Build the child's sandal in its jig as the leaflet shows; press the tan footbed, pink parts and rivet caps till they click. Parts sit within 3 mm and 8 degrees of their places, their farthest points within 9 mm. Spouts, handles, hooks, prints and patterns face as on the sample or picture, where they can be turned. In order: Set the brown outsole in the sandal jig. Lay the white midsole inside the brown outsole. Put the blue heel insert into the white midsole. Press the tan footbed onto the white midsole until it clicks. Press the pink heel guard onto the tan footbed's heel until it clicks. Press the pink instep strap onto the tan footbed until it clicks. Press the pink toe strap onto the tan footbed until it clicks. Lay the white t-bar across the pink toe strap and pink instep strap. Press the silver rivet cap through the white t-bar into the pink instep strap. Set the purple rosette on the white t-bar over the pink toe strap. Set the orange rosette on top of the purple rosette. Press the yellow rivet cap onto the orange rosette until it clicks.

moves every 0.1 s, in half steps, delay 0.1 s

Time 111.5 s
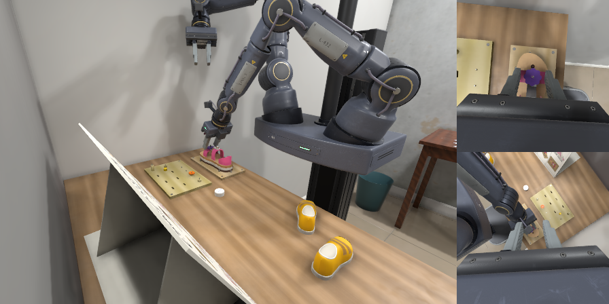C521 R475503464506587450401500487035e545432511 L481583467470587540579500561042e534469413

L486462461e509480461
L477464444e505486442
L469476428500500500505
L464492418
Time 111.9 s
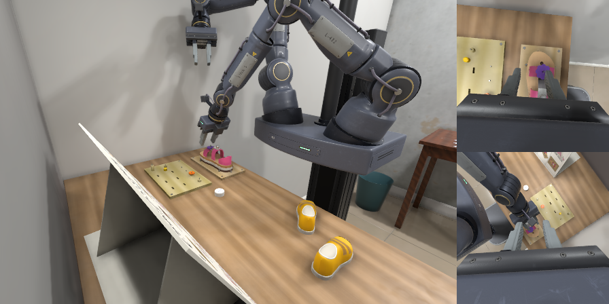C521 R475503464506587450401500487035e545433511 L476576458470587540579500561042e535465402

L467510417
L466524419
L473538432
L476550445
